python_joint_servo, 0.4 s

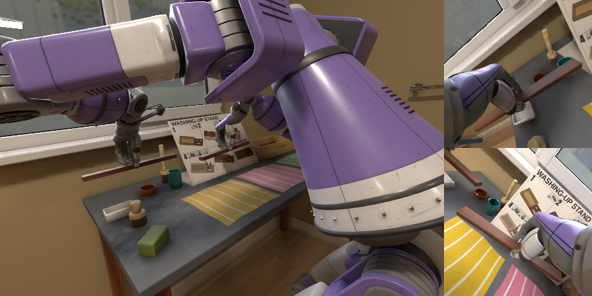R joints 47 29 -29 137 23 -103 34, 425 -110 150, -1 0 -100, 98 21 -1, 19, tips 15 28 124, 21 63 125, 4 62 125, -12 61 122. L joints 95 68 -79 125 46 -68 64, 488 233 161, 0 0 -100, -100 0 0, 19, tips 15 -29 124, 21 -63 125, 4 -63 125, -12 -62 122. Torso joints 420. Base. Camera -205 453 329, 74 -64 -21, -66 -74 -8
right.servo_j([0.824, 0.505, -0.501, 2.393, 0.393, -1.791, 0.595])
right.gripper.move(0.019)
right.move_thumb(0.015, 0.028, 0.124)
right.move_index(0.021, 0.063, 0.125)
right.move_middle(0.004, 0.062, 0.125)
right.move_ring(-0.012, 0.061, 0.122)
left.servo_j([1.665, 1.196, -1.379, 2.188, 0.796, -1.185, 1.114])
left.gripper.move(0.019)
left.move_thumb(0.015, -0.029, 0.124)
left.move_index(0.021, -0.063, 0.125)
left.move_middle(0.004, -0.063, 0.125)
left.move_ring(-0.012, -0.062, 0.122)
torso.move(0.420)
base.move(0.000, 0.000, 0.000)

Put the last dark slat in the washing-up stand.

right.servo_j([0.848, 0.475, -0.495, 2.354, 0.291, -1.862, 0.691])
right.gripper.move(0.004)
right.move_thumb(0.013, 0.045, 0.119)
right.move_index(0.020, 0.054, 0.122)
right.move_middle(0.004, 0.057, 0.123)
right.move_ring(-0.012, 0.058, 0.121)
left.servo_j([1.652, 1.265, -1.360, 2.332, 0.793, -1.239, 1.170])
left.gripper.move(0.004)
left.move_thumb(0.013, -0.045, 0.119)
left.move_index(0.021, -0.053, 0.122)
left.move_middle(0.005, -0.058, 0.124)
left.move_ring(-0.012, -0.060, 0.121)
